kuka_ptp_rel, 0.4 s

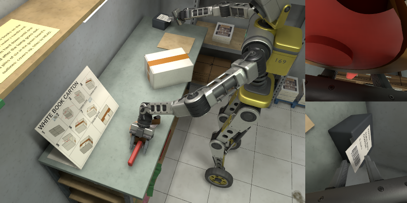R joints 61 41 -81 34 25 -22 -31, 666 -550 88, 72 -44 -54, 57 -8 82, 38. L joints 67 57 -105 69 50 -71 -56, 437 562 24, -2 64 -77, -100 -3 0, 60. Torso joints 476. Base. Camera 130 1109 1082, 26 -61 -75, -92 -39 0

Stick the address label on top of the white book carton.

R: PTP_REL {A1 1.25, A2 -3.39, A3 -0.83, A4 -6.87, A5 5.71, A6 2.89, A7 -5.86}
R: GRIP(0.0)
L: PTP_REL {A1 0.03, A2 -0.16, A3 0.00, A4 -0.13, A5 0.03, A6 -0.12, A7 -0.05}
